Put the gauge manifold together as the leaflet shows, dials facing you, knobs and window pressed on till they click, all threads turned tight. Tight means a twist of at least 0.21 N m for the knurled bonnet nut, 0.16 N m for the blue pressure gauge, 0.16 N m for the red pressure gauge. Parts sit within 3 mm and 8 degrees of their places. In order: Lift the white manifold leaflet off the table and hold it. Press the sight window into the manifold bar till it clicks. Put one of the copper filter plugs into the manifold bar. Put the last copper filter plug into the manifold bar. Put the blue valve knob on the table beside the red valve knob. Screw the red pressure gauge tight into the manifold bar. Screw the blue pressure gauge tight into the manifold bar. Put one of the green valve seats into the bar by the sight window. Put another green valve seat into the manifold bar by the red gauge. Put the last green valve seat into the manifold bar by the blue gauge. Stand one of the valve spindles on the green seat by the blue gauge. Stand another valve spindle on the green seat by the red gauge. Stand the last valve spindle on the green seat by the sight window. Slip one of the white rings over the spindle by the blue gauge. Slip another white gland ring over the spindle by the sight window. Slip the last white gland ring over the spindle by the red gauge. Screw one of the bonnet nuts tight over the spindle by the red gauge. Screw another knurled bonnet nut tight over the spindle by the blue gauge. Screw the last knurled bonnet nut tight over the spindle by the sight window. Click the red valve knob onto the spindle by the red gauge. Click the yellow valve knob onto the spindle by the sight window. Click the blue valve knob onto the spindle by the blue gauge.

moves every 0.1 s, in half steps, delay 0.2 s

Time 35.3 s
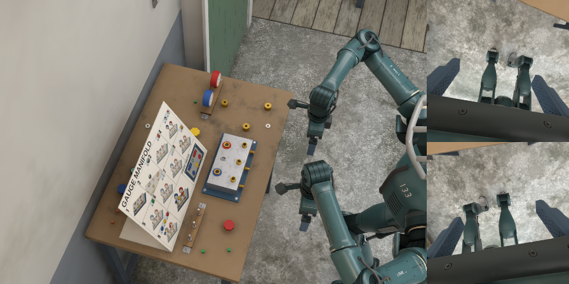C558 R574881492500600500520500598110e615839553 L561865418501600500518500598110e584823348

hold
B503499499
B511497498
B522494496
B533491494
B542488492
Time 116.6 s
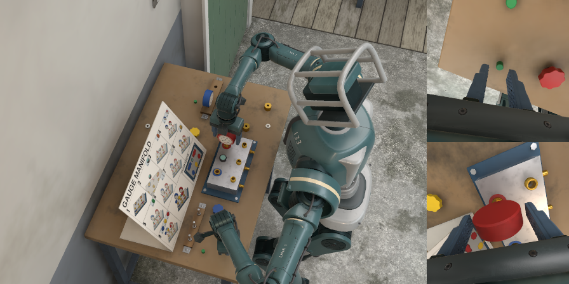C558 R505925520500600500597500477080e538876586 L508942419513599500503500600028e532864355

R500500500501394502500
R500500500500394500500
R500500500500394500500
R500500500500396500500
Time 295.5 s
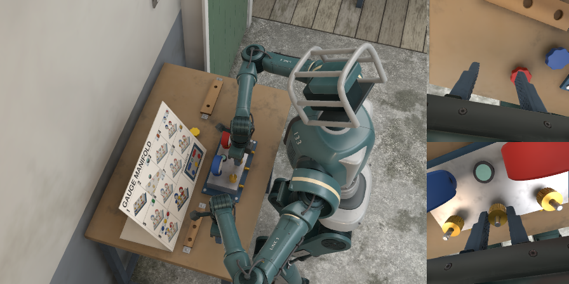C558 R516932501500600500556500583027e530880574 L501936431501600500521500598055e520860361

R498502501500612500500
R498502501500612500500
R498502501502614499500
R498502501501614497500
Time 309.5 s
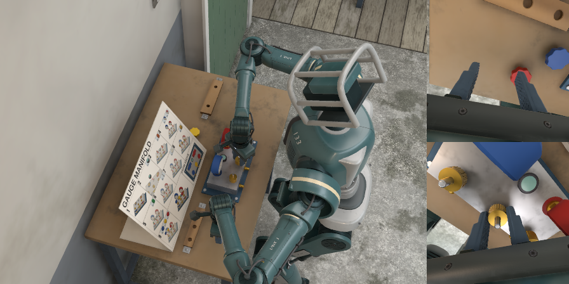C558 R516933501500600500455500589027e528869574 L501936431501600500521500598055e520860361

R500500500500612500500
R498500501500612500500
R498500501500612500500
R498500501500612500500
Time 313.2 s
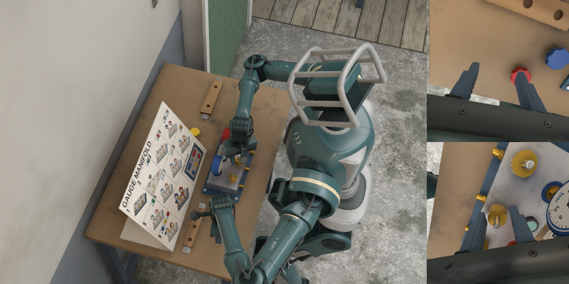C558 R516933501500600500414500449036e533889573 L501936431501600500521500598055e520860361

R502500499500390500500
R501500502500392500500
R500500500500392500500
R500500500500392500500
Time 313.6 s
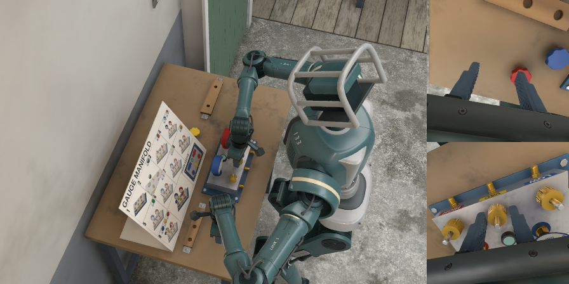C558 R516933501500600500478500403036e531884573 L501936431501600500521500598055e520860361

R500500500498392501500
R500500500499390503500
R501500502501392502500
R500500500500392500500
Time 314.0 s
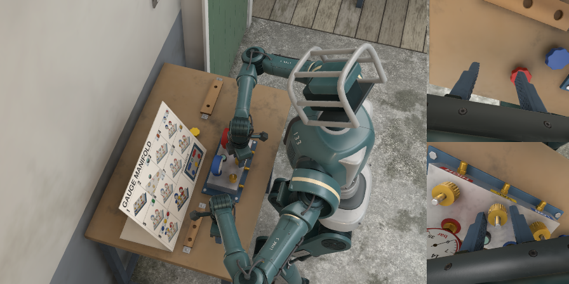C558 R515933501500600500554500416036e530880574 L501936431501600500521500598055e520860361

R500500500500392500500
R500500500500390500500
R500500500500398500500
R500500500500436500500
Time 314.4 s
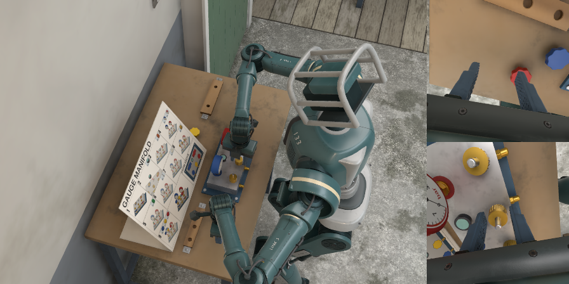C558 R515933501500600500598500481036e529877574 L501936431501600500521500598055e520860361

hold
hold
R500500500500500500464
hold
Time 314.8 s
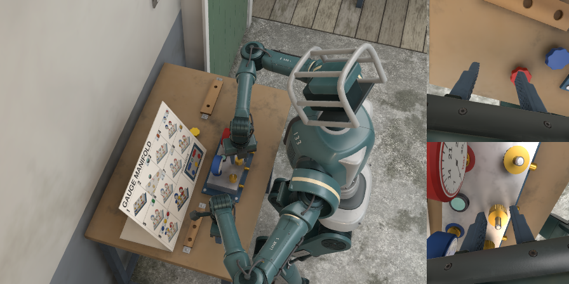C558 R516933501500600501598500519036e529875574 L501936431501600500521500598055e520860361

hold
hold
R500500500500508500500
R500500500500544500500
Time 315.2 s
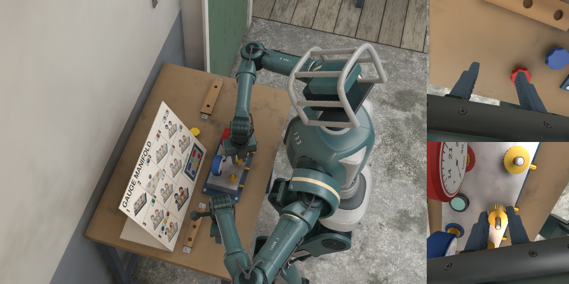C558 R516933501500600501598500520027e529876574 L501936431501600500521500598055e520860361

R500500500500584500500
R500500500500604500500
R500500500500610500500
R500500500499610498500
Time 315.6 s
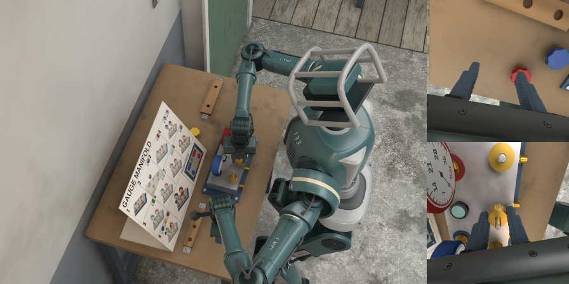C558 R516933501500600501598500479027e530878574 L501936431501600500521500598055e520860361

R500500500499610498500
R500500500500608500500e503508501
R498500501500608500500
R498500501500608500500
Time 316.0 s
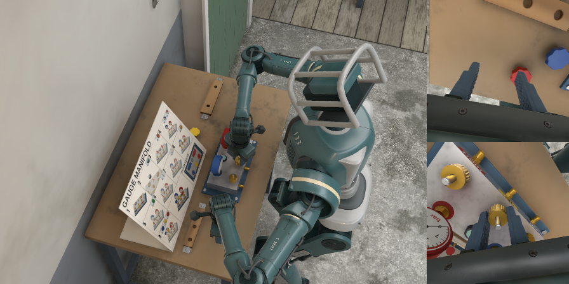C558 R516933501500600500543500410027e530881574 L501936431501600500521500598055e520860361

R498500501500610500500
R498500501500610500500
R498500501500610500500
R498500501500610500500
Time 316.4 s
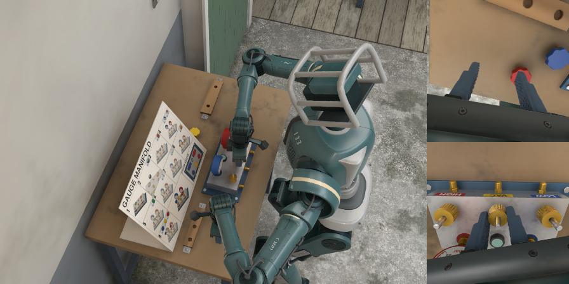C558 R516933501500600500466500406027e531885573 L501936431501600500521500598055e520860361

R499500498500610500500
R501500497499610498500
R499500498499604498500
R498500501500568500500
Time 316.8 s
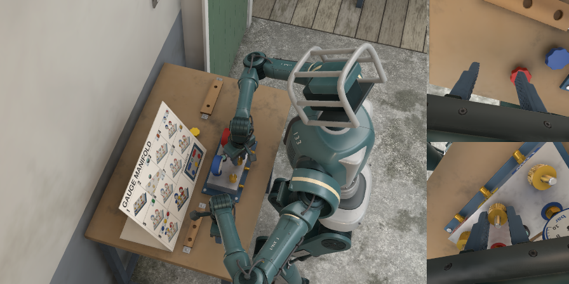C558 R516933501500600500413500450028e533890573 L501936431501600500521500598055e520860361

hold
hold
R499500498
R499500498500502500510
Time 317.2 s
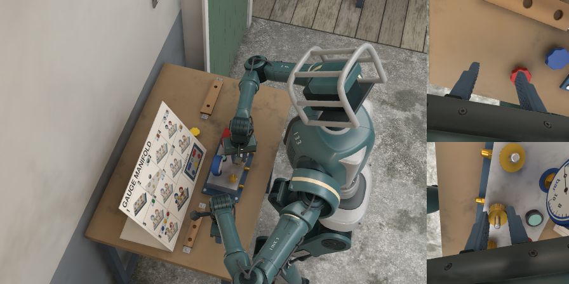C558 R516933501500600500401500487027e533892572 L501936431501600500521500598055e520860361

R499500498498502501509
hold
hold
R500496500 L501500502
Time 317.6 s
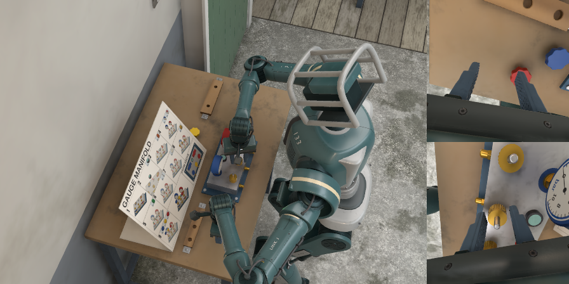C558 R515933501500600500401500488036e534892572 L501936431501600500521500598055e520860361

R500476500 L506504511
R501450502e485460501 L514510523
R498424505502498499500e475416509 L523514536
R490408514502494499520e478390516 L528518543
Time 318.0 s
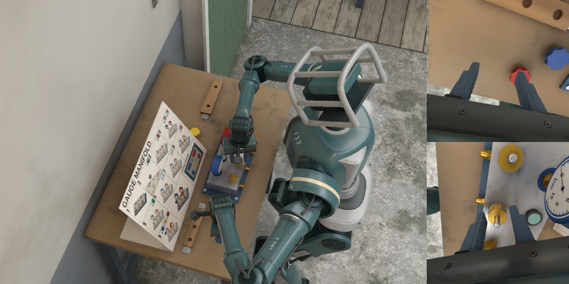C558 R516930501500600499401500488036e532888572 L502937432501600500521500598055e518859363

R477412531500492500500e496392531 L521516537
R463426551500490500500e514416540 L518510528
R450458568500488500500e526454544 L510504516
R440490578500486500500 Le494498506
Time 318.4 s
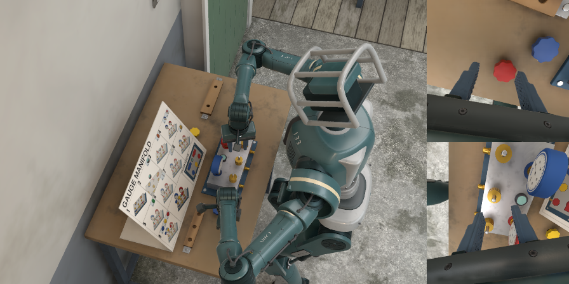C558 R512912505500600500401500484050e531867578 L507940440501600500521500598055e509859370

R436516584500486500500
R436526584500488500500
R438534583500488500500
R437532581500488500500
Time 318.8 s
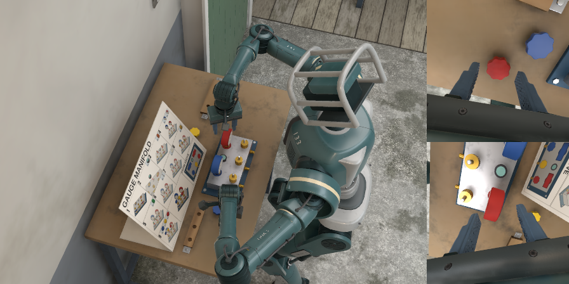C558 R498911524500600499404500473056e537866587 L508940441501600500521500598055e508859371

R440540578501486502500
R443548573501486502500
R452566563503488501500
R464578549501492502500
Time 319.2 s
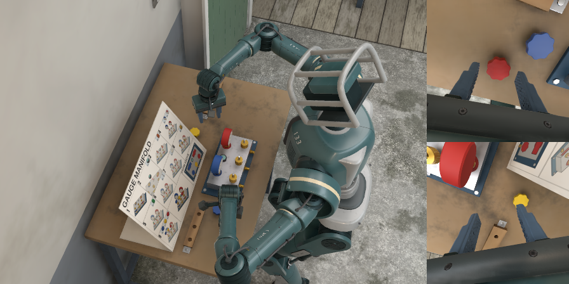C558 R487918539500600499406500465056e541869591 L508940441501600500521500598055e508859371

R481574526501494502500
R494558506
R499532498
hold
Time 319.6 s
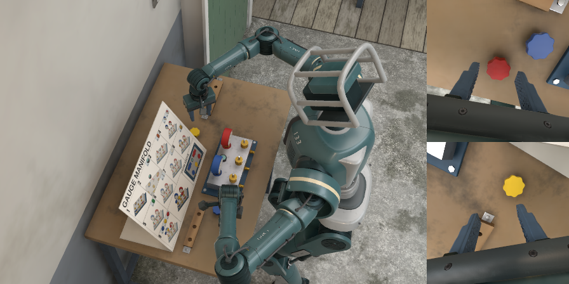C558 R480933548500600500409500459056e542875590 L508940441501600500521500598055e508859371

hold
hold
L502500499497500492500
L503498501497500486500
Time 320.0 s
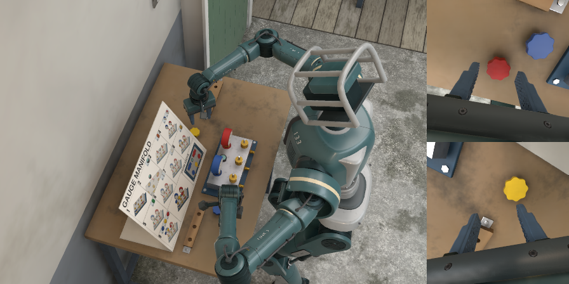C558 R480935548500600500409500459056e542876590 L508940441501600500521500598055e508859371

L501498504497500484500
L501498502497500486500
L503500501
L502500499499500496500
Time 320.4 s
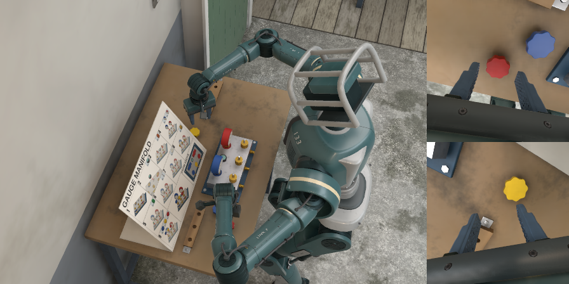C558 R480935548500600500409500459056e542876590 L508940442512599498521500598055e506859373

hold
hold
L500502500501500508500
L500502500503500514500
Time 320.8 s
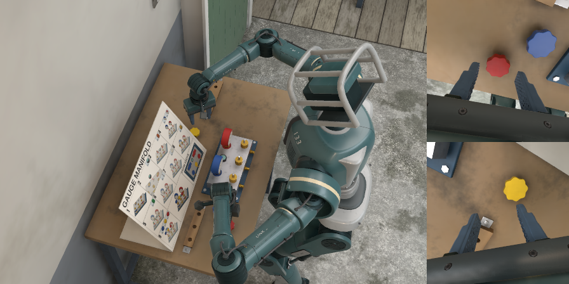C558 R480935548500600500409500459056e542876590 L508940442513599497521500598055e506859373

L500502500503500516500
L499500498503500514500
L500500500503500509500
hold
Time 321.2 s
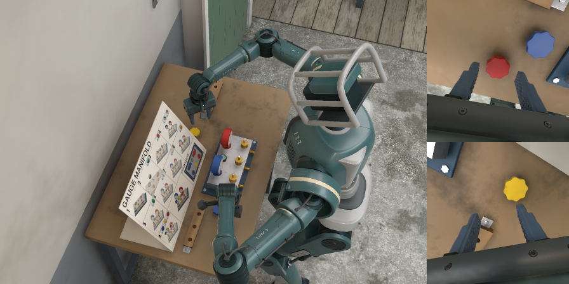C558 R480935548500600500409500459056e542876590 L508940441502600499521500598055e508859372

hold
hold
L500518500
L500534500
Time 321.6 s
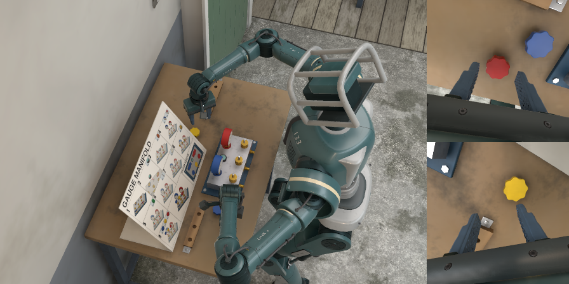C558 R480935548500600500409500459056e542876590 L508940442501600500521500598055e508859371

L500530500
L500516500
hold
hold
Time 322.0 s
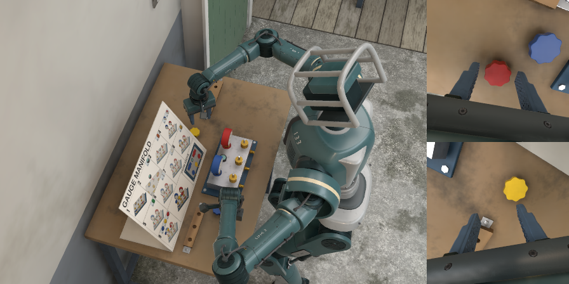C558 R480935548500600500409500459056e542876590 L508946442501600500521500598055e507862372

L500500500500500500460
L500500500500500500460
L500500500500500500460
L502500499500500500460
L502500499500500500490
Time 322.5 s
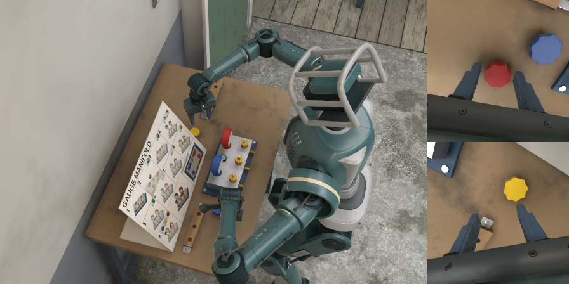C558 R480935548500600500409500459056e542876590 L508946442500600500521500598039e507862372

L500500500500500500490
L500500500500500500490
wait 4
L500474500
L501446502
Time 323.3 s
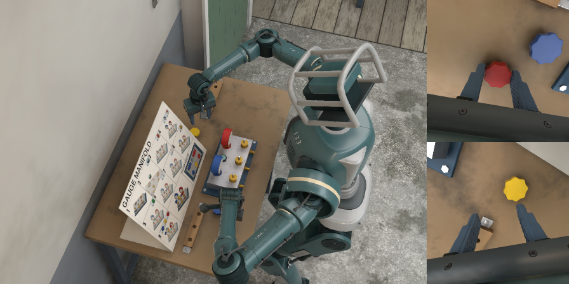C558 R480935548500600500409500459056e542876590 L508946442500600500521500598038e507862372

R500500500 L501418510500498500500
L505404526499494498500
L510412552499494498500
L514432578500494500500
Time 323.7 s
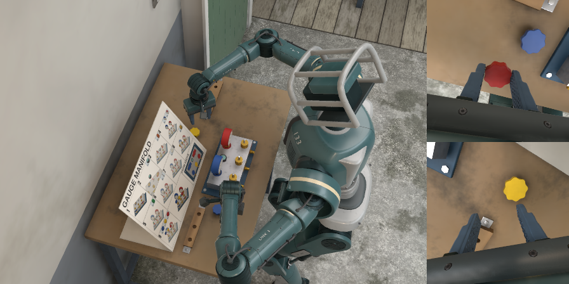C558 R480935548500600500409500459056e542876590 L509930444501600500519500598038e508856371

L519456597500492500500e430454609
L520476607500490500500e431462626
L522488611502492499500e444476630
L524494612502492499500e456486630
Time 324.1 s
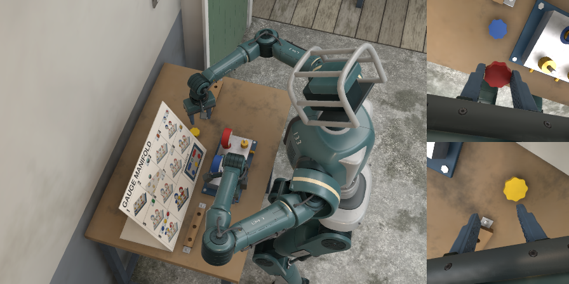C558 R480935548500600500409500459056e542876590 L512919466500600499512501599038e494847393

L524498610502490499500e470492627
L522498611502490499500e481498623
L522498611502492499500e493498619
L521500609502492499500e501502612
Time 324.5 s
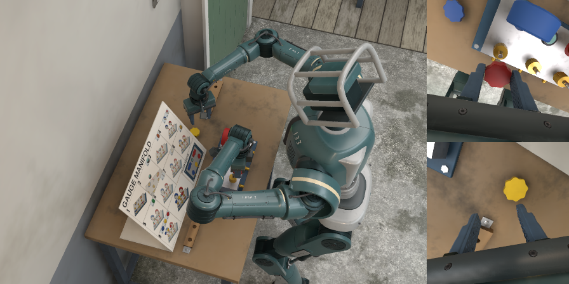C558 R480935548500600500409500459056e542876590 L516919487501600499506501600038e487845421

L519500610502492499500e510506609
L518504606502492499500e517508604
L516512581502494499500
L510518552503496501500
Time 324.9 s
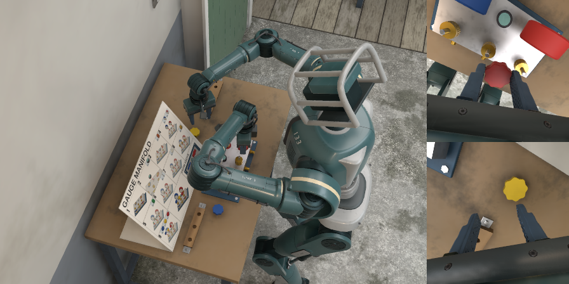C558 R480935548500600500409500459056e542876590 L521919512501600499500501600038e489846445

L502516525
hold
L498500501500498500500
hold
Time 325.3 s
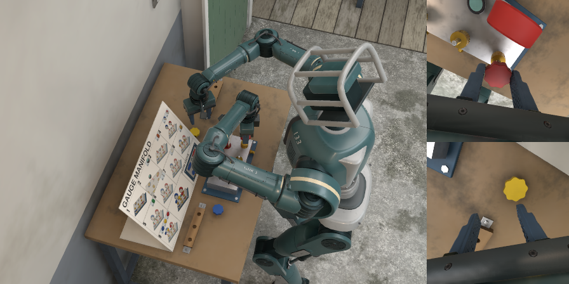C558 R480935548500600500409500459056e542876590 L522921517501600500498500600038e491848452

L498500501500500500500
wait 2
L500504500
L498508501
L498512501
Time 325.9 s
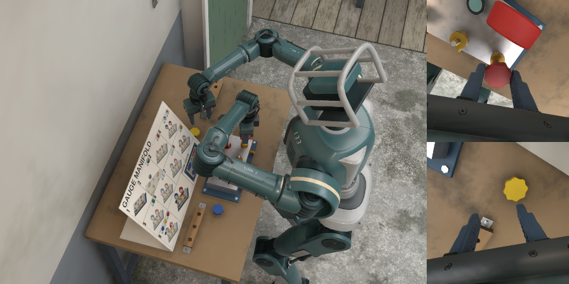C558 R480935548500600500409500459056e542876590 L522921517501600500498500600038e491848452

L499512498
L500512500
L500510500
L500506500
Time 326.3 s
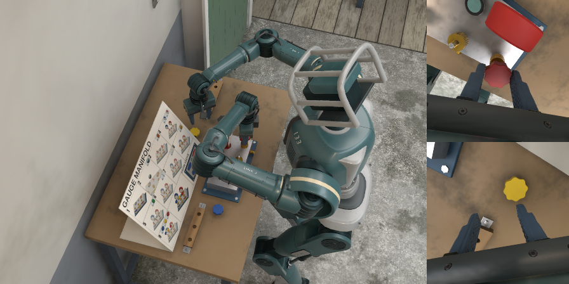C558 R480935548500600500409500459056e542876590 L522924517501600500498500600038e490849452

hold
hold
L500504500
L500508500
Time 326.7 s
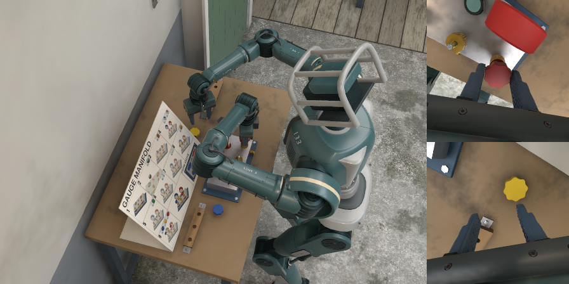C558 R480935548500600500409500459056e542876590 L522925517501600500498500600038e490850452

L500512500
L500516500
L498516501
L498514501
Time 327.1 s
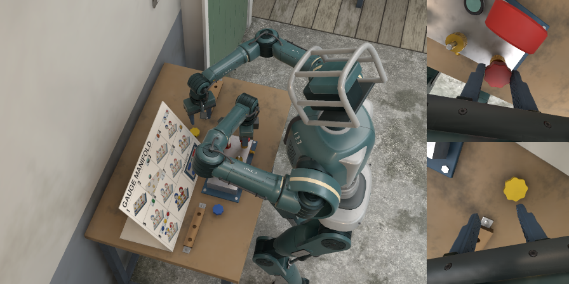C558 R480935548500600500409500459056e542876590 L522926517500600500498500600038e491850452

L498510501
L498506501
L498500501
L498496501
L498494501
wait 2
L498494501500500500510
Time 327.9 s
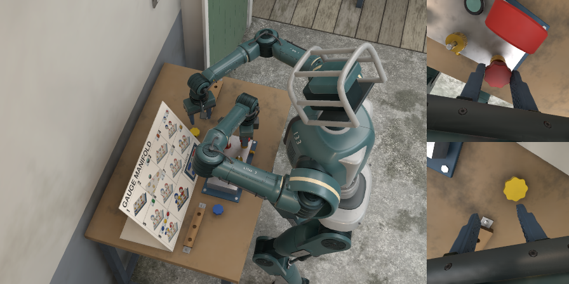C558 R480935548500600500409500459056e542876590 L522926517501600500498500600038e490850452

hold
hold
hold
R492506490495506498500 L501488497
R482512472490516497500 L499466492502498499500
